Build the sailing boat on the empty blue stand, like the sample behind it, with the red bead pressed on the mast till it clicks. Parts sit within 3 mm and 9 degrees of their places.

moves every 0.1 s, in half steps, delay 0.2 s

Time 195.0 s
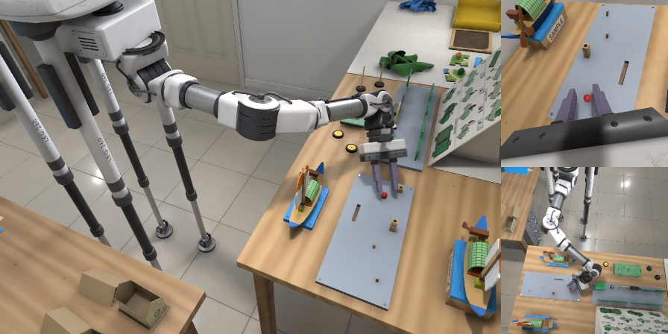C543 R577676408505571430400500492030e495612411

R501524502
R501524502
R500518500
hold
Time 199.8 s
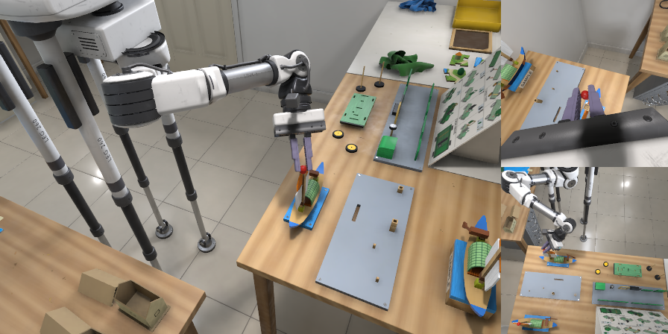C543 R518636390505571430400500493015e441578383

R503502510
R502502512
R502502512
R502502512
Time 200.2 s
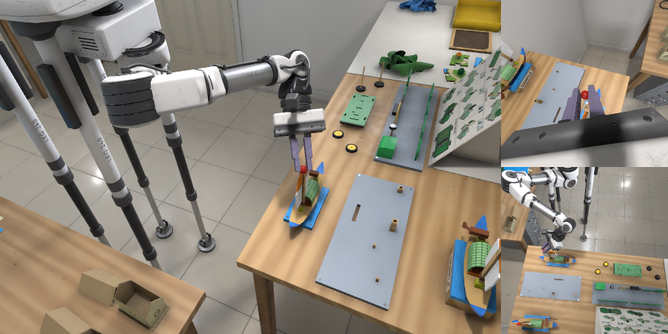C543 R518636391505571430400500493015e442578383

R502502512
R502502512
R502502512
R502502512
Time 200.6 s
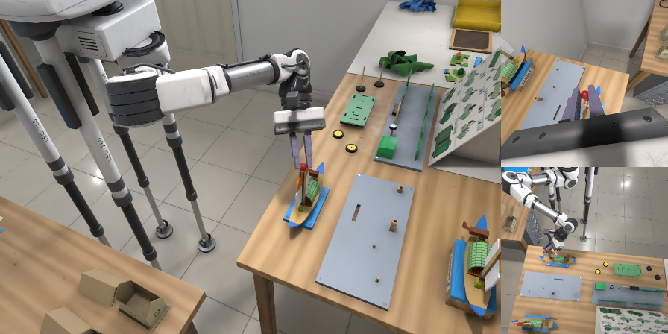C543 R518636393505571430400500493015e443578383

R501504510
R501508504
R500512500e503498501
R500512500
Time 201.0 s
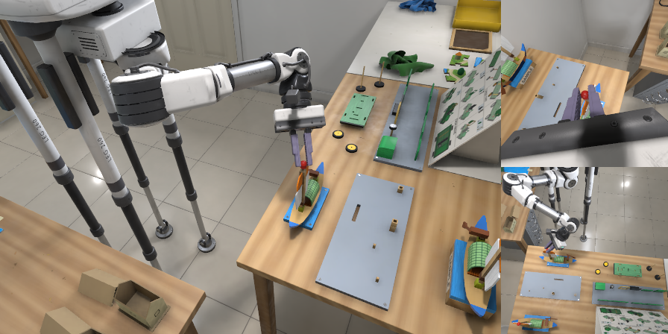C543 R519637396505571430400500493015e445579383

R500508500
hold
R500502500
hold
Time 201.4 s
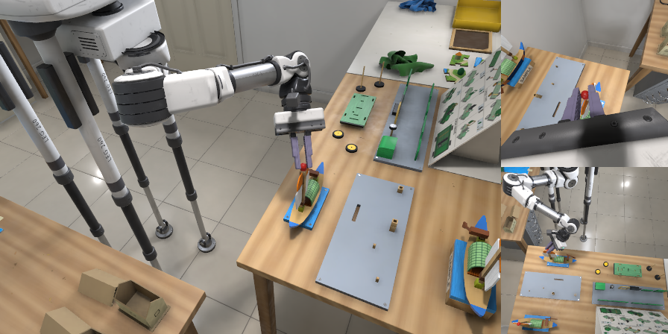C543 R519639396505571430400500493015e446579383

hold
R500500500500500500510
R500500500500500500509
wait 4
R500498500504500499500
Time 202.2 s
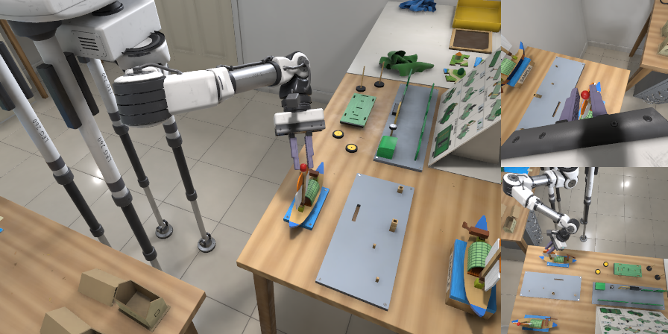C543 R519639396505571430400500493025e446579383

R500492500508500500500
R500484500517500501500
R501476502528500502500
R499476503534500502476
